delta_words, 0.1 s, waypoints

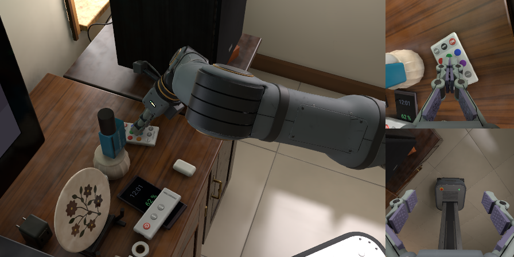R 304 569 1009, 0 100 0, 92 0 40, 106. L -105 829 682, -50 86 -1, 54 32 78, 0. Camera 860, 2 77 64, 100 -3 0

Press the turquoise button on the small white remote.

R left 1 L left 1 up 10 tipright 1
